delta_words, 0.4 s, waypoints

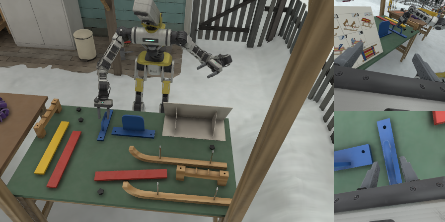R -392 1231 1207, -4 88 -47, -100 0 7, 46. L 279 1054 1487, -84 19 -51, -51 3 86, 110. Base. Camera 1318, 1 69 72, 100 -2 0

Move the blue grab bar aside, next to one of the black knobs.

R down 29 tipaway 0 L right 0
